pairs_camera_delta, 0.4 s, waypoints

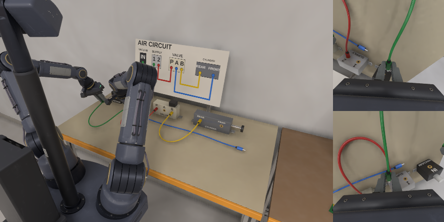R -217 -24 1263, 6 50 86, -73 -57 38, 14. L -377 -66 1336, 37 59 72, -92 12 37, 14. Base. Camera 728, -1 -85 -53

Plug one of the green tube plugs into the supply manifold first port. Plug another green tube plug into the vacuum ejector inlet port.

R: position x=-24 y=-19 z=+72 rotation rx=+1.6 ry=-10.2 rz=-3.9 grip=-14 | L: position x=+25 y=-5 z=+49 rotation rx=-0.6 ry=+10.2 rz=+3.5 grip=-14
